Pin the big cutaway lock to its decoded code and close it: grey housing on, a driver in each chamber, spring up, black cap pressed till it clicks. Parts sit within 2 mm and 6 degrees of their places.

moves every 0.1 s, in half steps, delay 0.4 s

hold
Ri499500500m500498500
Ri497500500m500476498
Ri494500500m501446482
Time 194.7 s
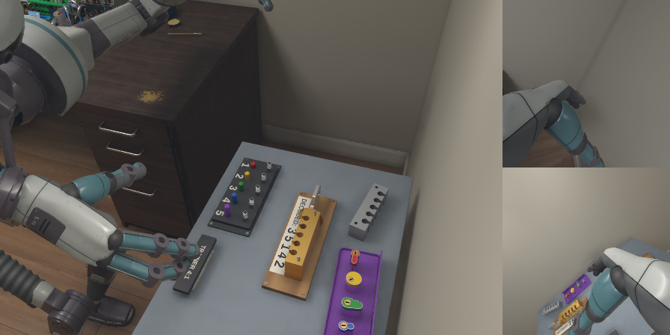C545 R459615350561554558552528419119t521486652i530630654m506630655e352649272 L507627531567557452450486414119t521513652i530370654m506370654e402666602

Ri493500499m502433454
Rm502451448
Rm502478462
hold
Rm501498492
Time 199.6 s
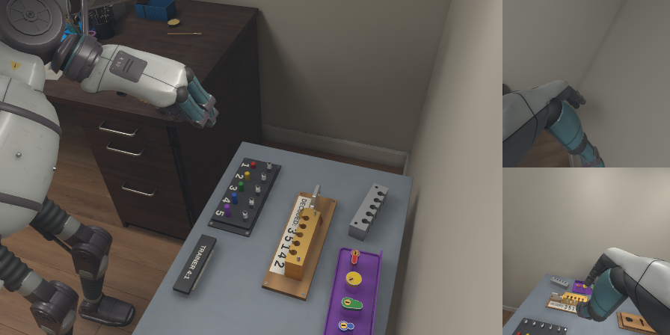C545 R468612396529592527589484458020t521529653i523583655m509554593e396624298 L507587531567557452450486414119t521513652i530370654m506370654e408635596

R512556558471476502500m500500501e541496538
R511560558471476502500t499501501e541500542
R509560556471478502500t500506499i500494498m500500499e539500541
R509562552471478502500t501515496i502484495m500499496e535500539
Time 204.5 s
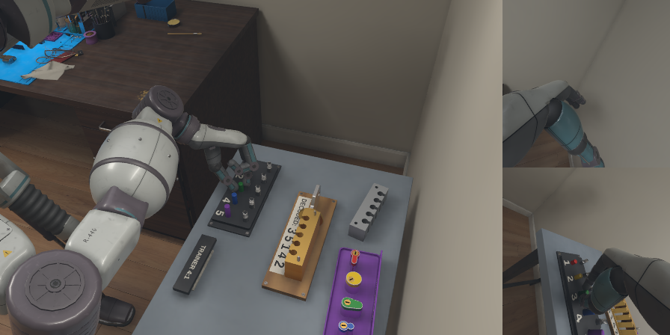C545 R480691434525589463593489536001t522542653i524572655m509554592e422638331 L507587531567557452450486414119t521513652i530370654m506370654e408635596

R500460498t501509498i501492498m500500496
R505442493500488500500m500500496e499460478
R510438483500476500500m500500496e488448456
R525448467502468500500i501491497m500500496e470448436
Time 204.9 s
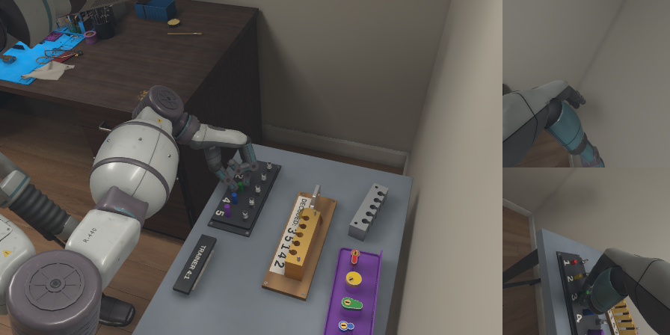C545 R479691434524589463593490536000t521543653i525571655m509554590e422638331 L507587531567557452450486414119t521513652i530370654m506370654e408635596

R537466452502464500500e455456426
R546478444502462500500m500500496e447460424
R548484442502462500500e447462430
R550484442502462502500
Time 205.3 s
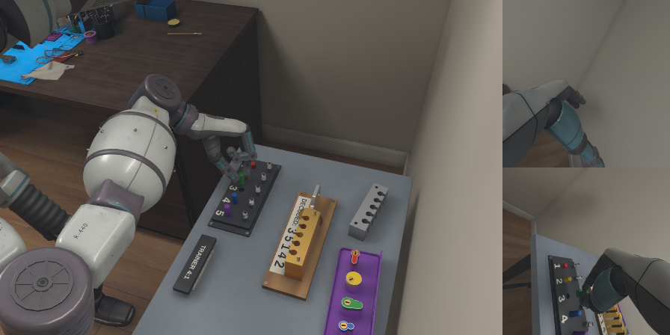C545 R481681433528589465590489543000t521544653i524571655m509554586e421631326 L507587531567557452450486414119t521513652i530370654m506370654e408636596

R550484442502460500500m500501498
R552484440502460500500
R553486438502462500500
R552486440502462500500e475442473
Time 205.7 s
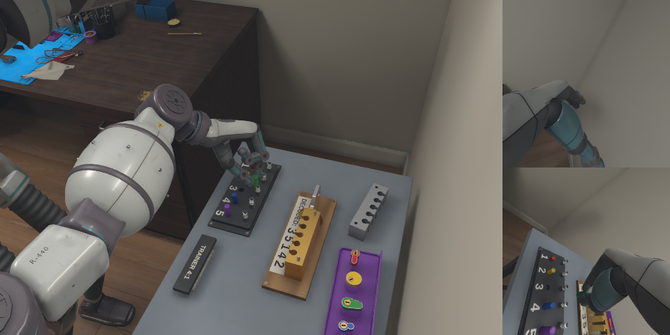C545 R491675421536589474573490567000t521543653i524570655m509554581e410620309 L507587531567557452450486415119t521513652i530370654m506370654e408636596

R552486442502462500500
R551494446502466500500
R550506454502470500500
R540520469502482500500
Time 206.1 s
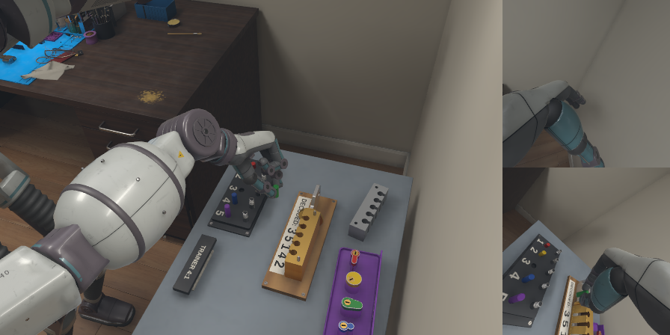C545 R502672409542590485552490585000t521543653i524570655m509555579e403610301 L507587531567557452450486414119t521513652i530370654m506370654e408636596

R528522484
R513516494e505506505
R502506498e500496500
hold
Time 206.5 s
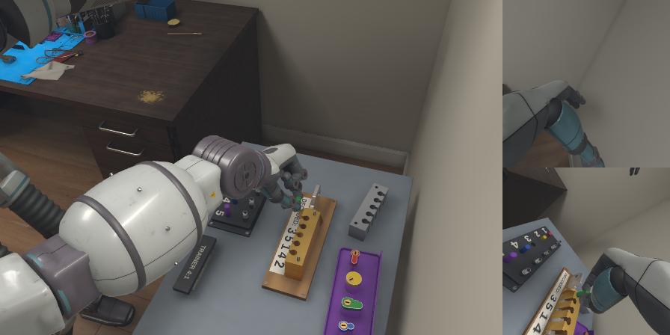C545 R512671399544590496531490595000t521543653i524570655m509555579e402606300 L507587531567557452450486414119t521513652i530370654m506370654e408635596

Rt502509497i501492497m500501499
hold
hold
R497502504
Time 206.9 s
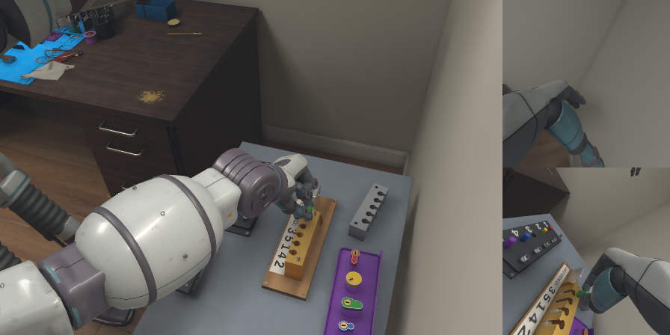C545 R514674398544590496530489595000t521543653i524570655m509555579e403607301 L507587531567557452450486414119t521513652i530370654m506370654e408635596

R495502505
R493504507
R495504505
R497508504
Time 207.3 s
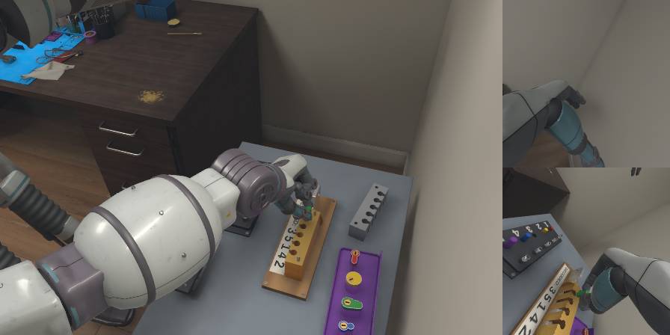C545 R514674398544590496530489595000t521544653i524570655m509556578e403607301 L507587531567557452450486414119t521513652i530370654m506370654e408635596

R500512500
R500518500
R500518500
hold
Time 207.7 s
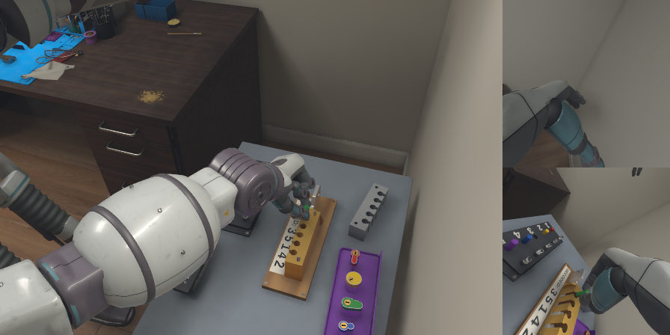C545 R513675399544590496530489595000t521544653i524570655m509556578e403607301 L507587531567557452450486414119t521513652i530370654m506370654e408635596

hold
hold
hold
hold
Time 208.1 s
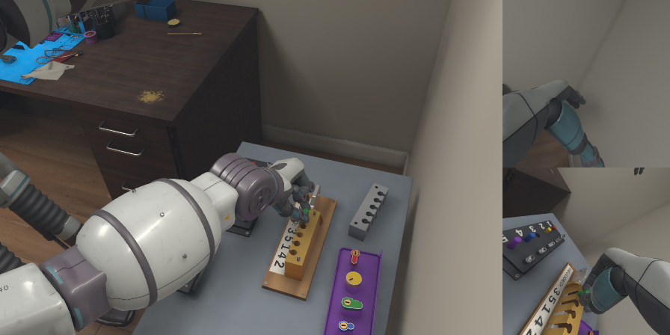C545 R513678399544590496530489595000t521544653i524570655m509556578e403609301 L507587531567557452450486414119t521513652i530370654m506370654e408635596

Rt502504499i501496499
Rt500499500i500499500
Ri500501500
hold
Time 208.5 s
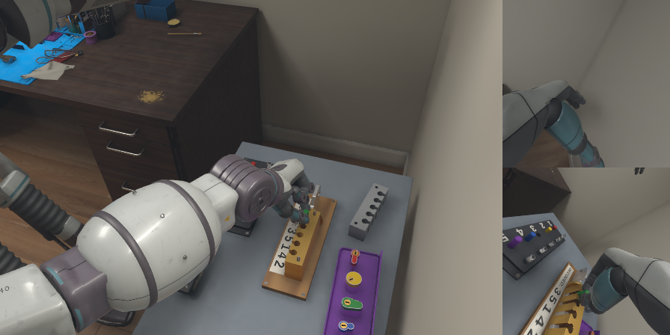C545 R513678399544590496530489595000t521544653i524570655m509556578e403609301 L507587531567557452450486414119t521513652i530370654m506370654e408635596

Rt500499500i500501500
Ri500501500
Rt500495500i499506500m500500501
Ri499506500m500500502
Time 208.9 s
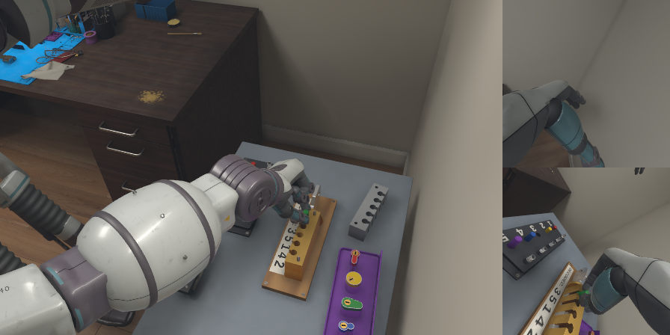C545 R513678399544590496530489595001t521542653i524571655m509556578e403609301 L507587531567557452450486414119t521513652i530370654m506370654e408635596

Rm500498509
Ri500503500m500499506
R496490501i500501500m500499509
R487472504500504500500m500500506
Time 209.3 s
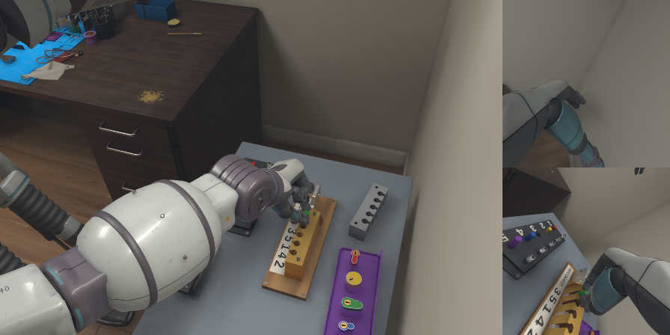C545 R513678399544590496530489595006t521539653i524575655m509556579e403609301 L507587531567557452450486414119t521513652i530370654m506370654e408635596

R474468511500512500500m500500506
R457482517500524500500e483514488
R447500521500534502500e483540490
R447508523500538502500m500500501
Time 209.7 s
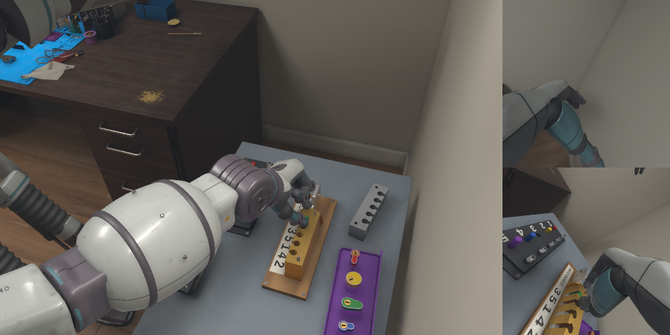C545 R513677399544590496530489595009t521537653i524579655m509554588e402608300 L507587531567557452450486414119t521513652i530370654m506370654e408635596

R448508523500538500500
R446512525500540500500
R446512525500540500500
R446512525498538500500
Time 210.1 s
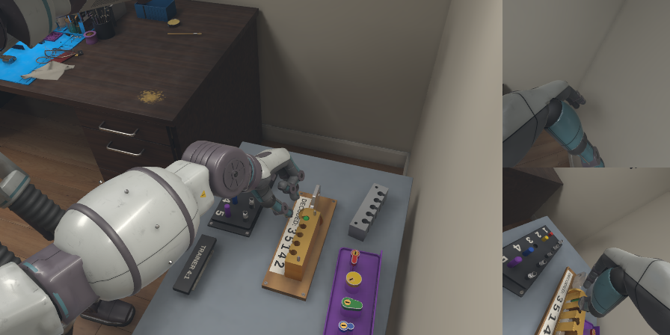C545 R505674402542590490544490589010t521537653i524579655m509554592e400611298 L507587531567557452450486415119t521513652i530370654m506370654e408636596

R447512523498538500500
R447512523498540500500e528530530
R448512523500540502500e535526539
R448514525498538502500e539528543
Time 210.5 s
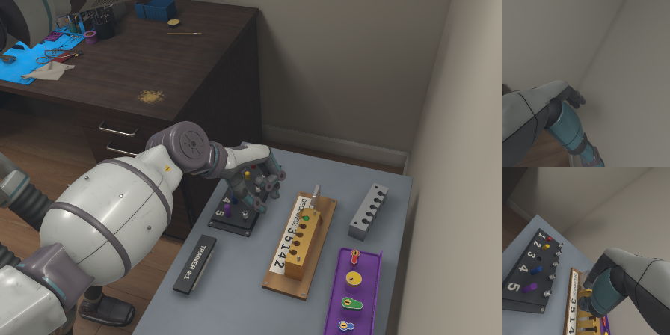C545 R492676407537590478570489571009t521537653i524579655m509554593e400622301 L507587531567557452450486414119t521513652i530370654m506370654e408635596

R450522524498534502500e535534543
R455536518498522502500e522536533
R468546512498512502500e509534521
R483544506e500526512
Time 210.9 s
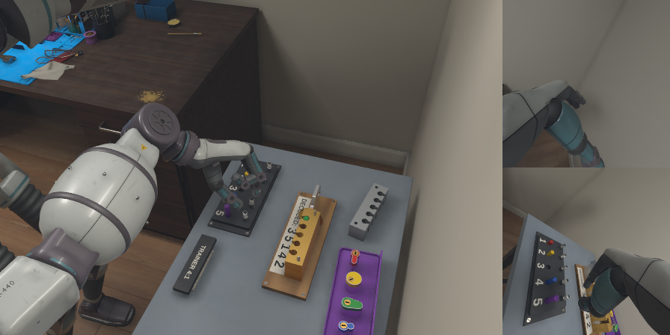C545 R481678412529590469587489548009t521537653i524579655m509554593e406629307 L507587531567557452450486414119t521513652i530370654m506370654e408635596

R494532503e499516506
R498518500
hold
hold
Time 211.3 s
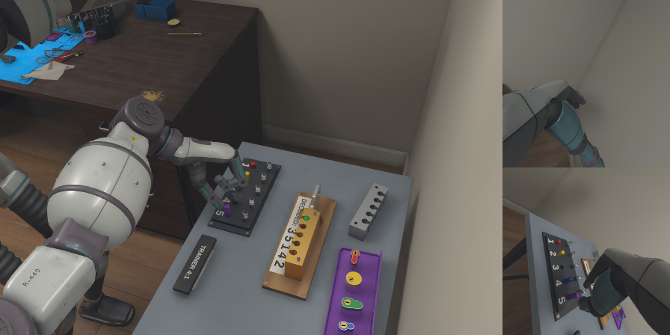C545 R473684415524590465593489536009t521537653i524579655m509554593e408634312 L507587531566557452450486414119t521513652i530370654m506370654e408635596

hold
hold
Rt500502500i500497500
R500502502t500504500i500495500
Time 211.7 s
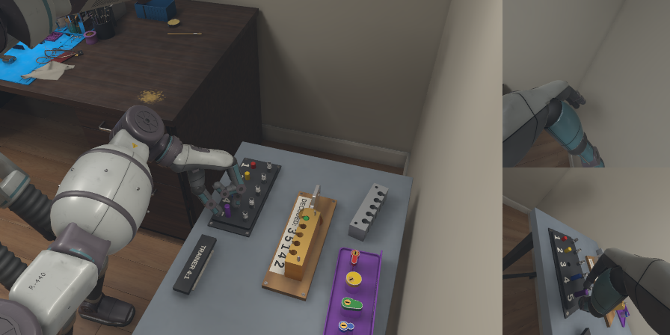C545 R472689415524590464593490536009t521537653i524579655m509554593e408637312 L507587531567557452450486414119t521513652i530370654m506370654e408635596

hold
Rt501504500i501495500
Rt500503500i500495500
Rt500503500i500495500
Rt500503500
Rt501502500i501497499
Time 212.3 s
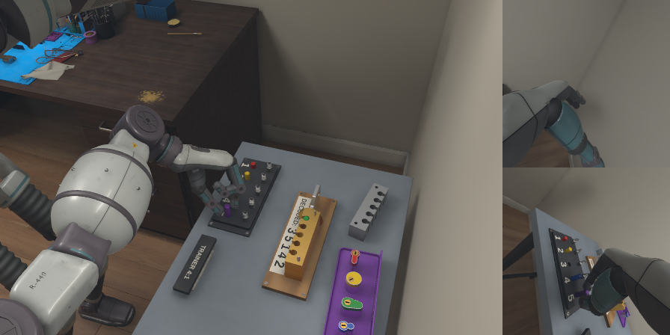C545 R472689415524590464593490536003t521541653i524574655m509554593e408637313 L507587531567557452450486414119t521513652i530370654m506370654e408635596

Rt501505498i501494497m500500497
R500498500t501508497i501491496m500499496
R500482500i501492497
R502462498t501509498m500500496
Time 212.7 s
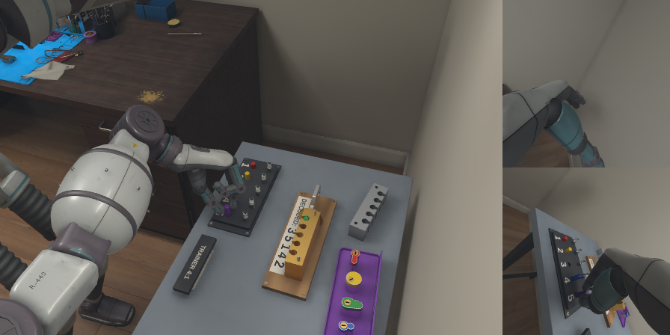C545 R472689415524590464593490536000t521542653i524571656m509554593e408637313 L507587531567557452450486414119t521513652i530370654m506370654e408635596

R511440493m500500496e507464495
R524430487i501492498m500500496e507454491
R554438475m500500496e504454488
R578460462e498466486
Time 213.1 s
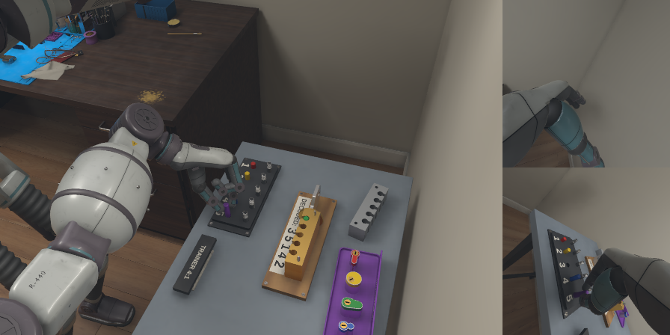C545 R473685415524590464593490536000t521543653i524570654m509554588e409635312 L507587531567557452450486414119t521513652i530370654m506370654e408635596

R593470454m500500496e496470487
R593474452e497478492
R591474454m500501497e499478494
R584480457e501478494
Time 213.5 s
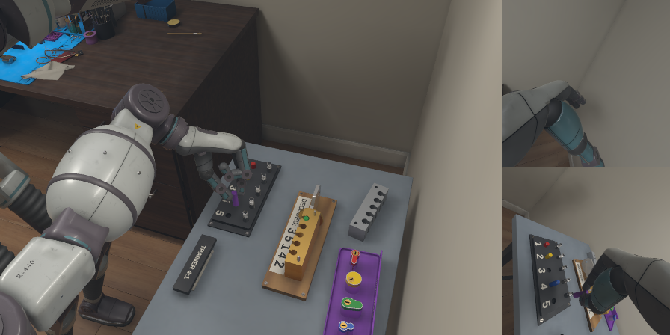C545 R482673410524590464593490536000t521543653i524570655m509554583e409627310 L507587531567557452450486414119t521513652i530370654m506370654e408635596

R575490464
R560508472m500501499
R543518481
R526522487
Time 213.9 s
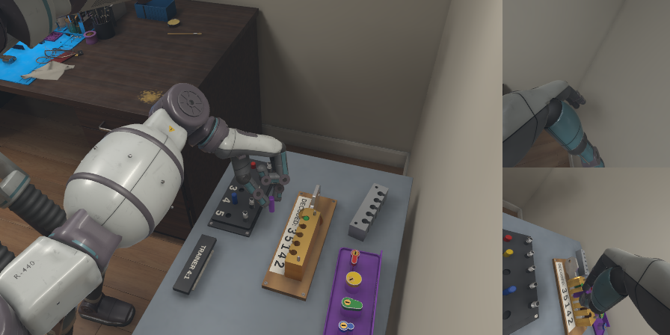C545 R499668401523590464593490535000t521543653i524570655m509554580e409623309 L507587531567557452450486414119t521513652i530370654m506370654e408636596

R511516495
hold
hold
hold
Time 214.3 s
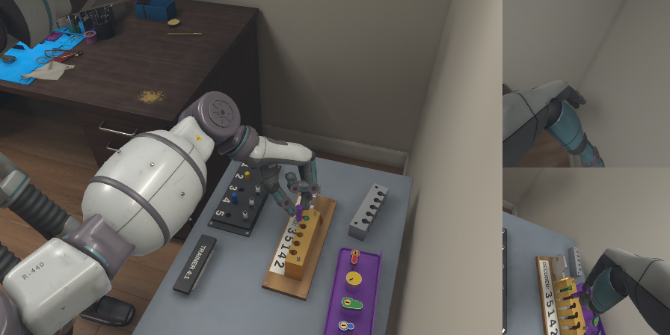C545 R511670396523590464593490535000t521543653i524570655m509556579e410622310 L507587531567557452450486414119t521513652i530370654m506370654e408635596

hold
R502502498
R503506496
R503510496
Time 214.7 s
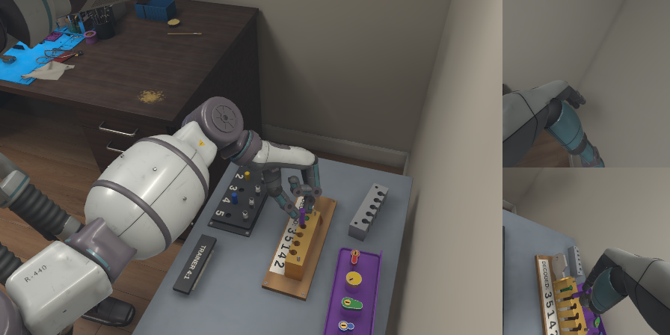C545 R512671396524590464593490536000t521543653i524570655m509556579e410623310 L507587531567557452450486414119t521513652i530370654m506370654e408635596

R500514498
R500518500
R500520500
R500520500e500506502
R500518500e500506502
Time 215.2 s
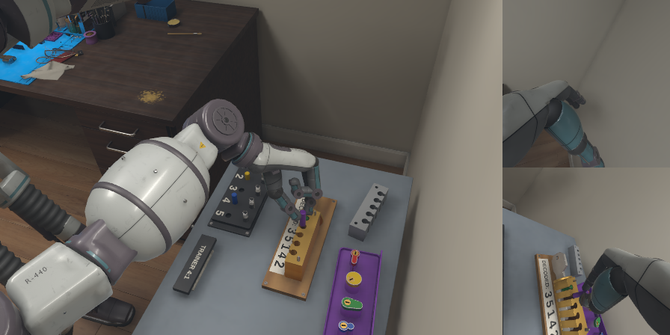C545 R512673395524590464593490536000t521543653i524570655m509556579e410624310 L507587531567557452450486414119t521513652i530370654m506370654e408635596

R500512500e500502500
hold
hold
hold
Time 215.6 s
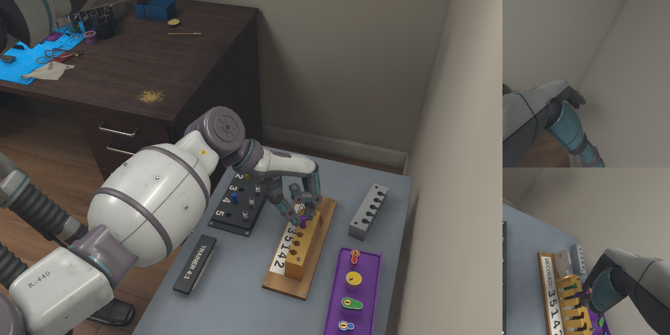C545 R512676395524590464593490536000t521543653i524570655m509556579e409626310 L507587531567557452450486414119t521513652i530370654m506370654e408635596

hold
Rt501504499i500496499
Rt500499500i500499500
Ri500501500
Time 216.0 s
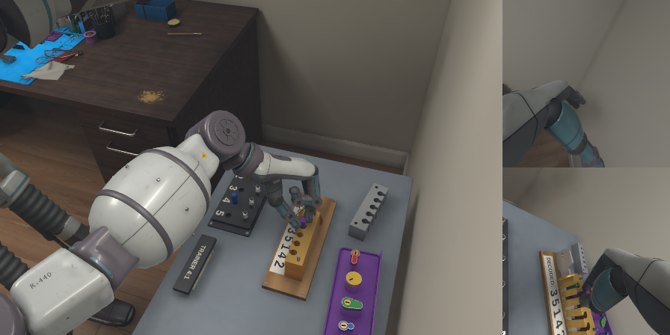C545 R512678395524590464593490536000t521543653i524570655m509556579e410626310 L507587531567557452450486414119t521513652i530370654m506370654e408635596

Rt500499500
Ri500501500
Rt500499500i500501500
Rt500495500i499505500m500500501
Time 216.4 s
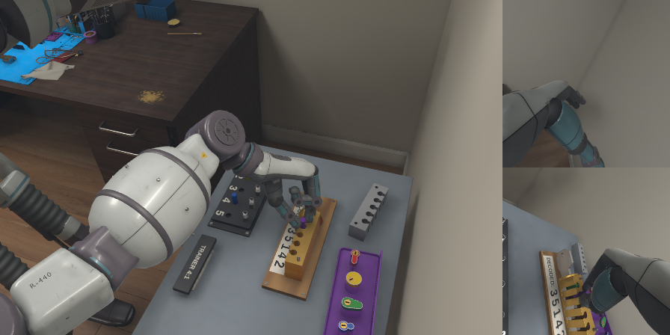C545 R512678395524590464593490536001t521542653i524571655m509556579e410626310 L507587531567557452450486414119t521513652i530370654m506370654e408635596

Rt501494500i499508499m500501504
Rt501496500i499506500m500499508
Rt501499500m500499505
R499490504t500501500m500499508
